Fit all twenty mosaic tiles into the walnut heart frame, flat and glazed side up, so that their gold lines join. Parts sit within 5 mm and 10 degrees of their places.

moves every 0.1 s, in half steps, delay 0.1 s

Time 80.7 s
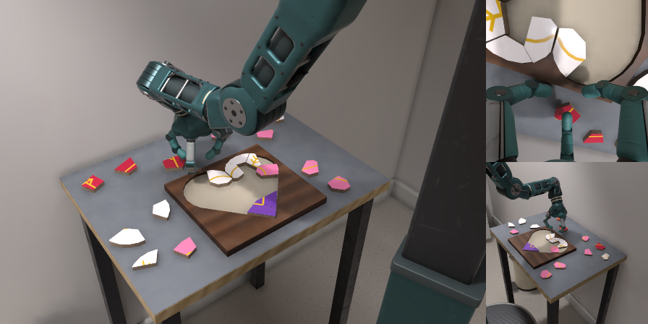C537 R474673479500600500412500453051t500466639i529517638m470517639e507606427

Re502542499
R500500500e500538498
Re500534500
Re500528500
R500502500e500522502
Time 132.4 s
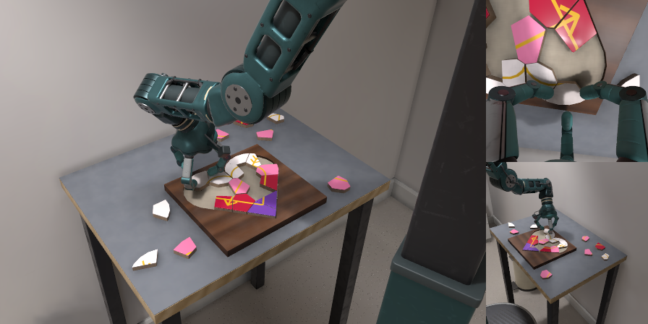C537 R478673468500600500406500467044t500469636i526515636m473515636e510594422

R556494582500448500500t500502499i497498499m504498499
R548510572500454500500t500501500i501501501m500500501
R532520545500470500500
R515516522502486500500
hold
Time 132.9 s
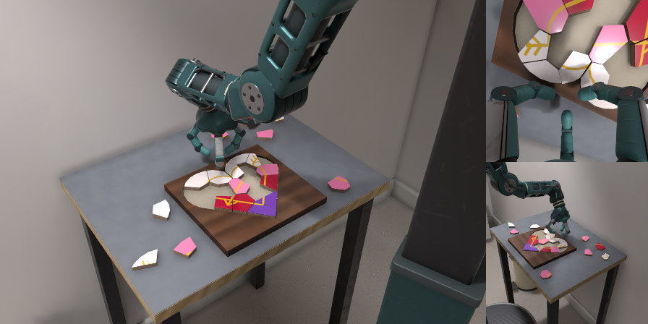C537 R489674484500600499423499437040t500472636i524514636m476514636e515595425

hold
hold
hold
hold
Re500508498
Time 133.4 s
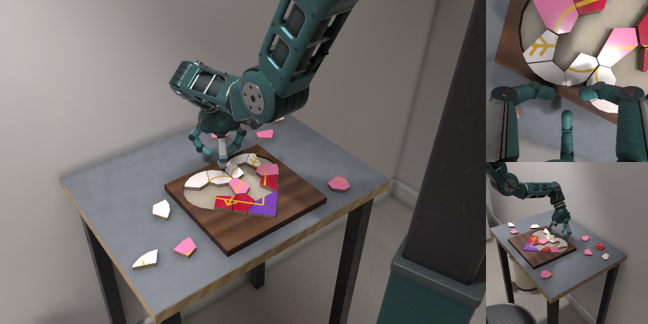C537 R489674484500600500423500436040t500472636i525514636m475514636e515595425

Re503516497
R498498500e503520495
Re503524495
R500498500e503528495
Re505532495
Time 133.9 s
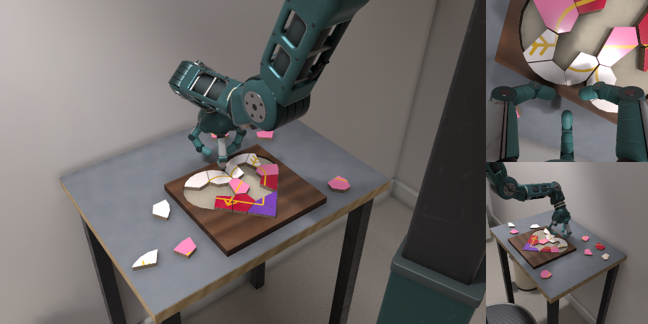C537 R489674484500600500423500436040t500472636i525514636m475514636e516601423

Re503536495
Re503538495
Re503540497
Re502540499
Re500540498
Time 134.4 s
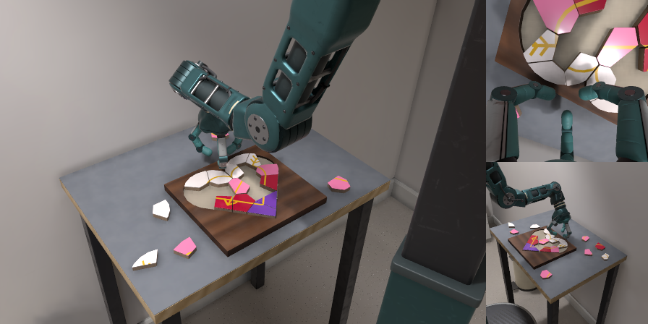C537 R489674484500600500423500437040t500472636i525514636m475514636e517611422

Re500540500
Re500540502
Re498540501
Re497540503
Re497538505
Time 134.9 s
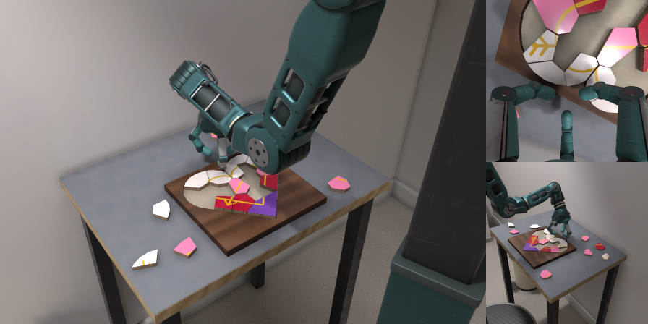C537 R489674484500600500423500437040t500472636i525514636m475514636e517622422

Re495538505
Re495538505
Re494538507
Re494536507
Re494530507
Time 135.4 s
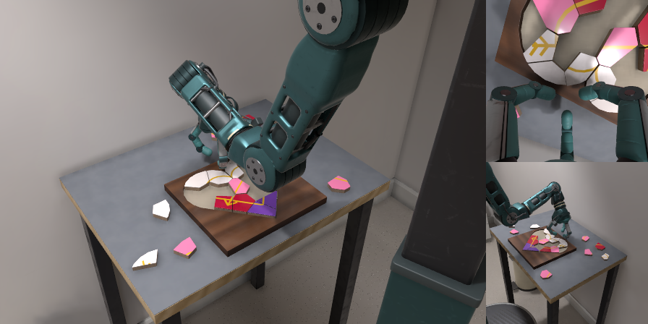C537 R489674484500600500423500437040t500472636i525514636m475514636e516633424

Re495522505
R500502500e497516505
Re497514503
R500502500
hold
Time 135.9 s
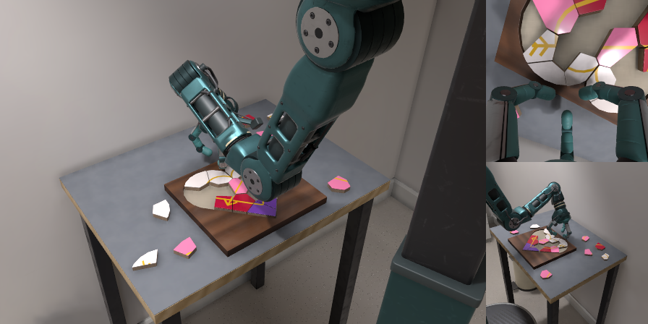C537 R489674484500600500423500437040t500472636i525514636m475514636e515637425

hold
hold
R511490515500496500500
R522480535500490500500
R542482564500482500500
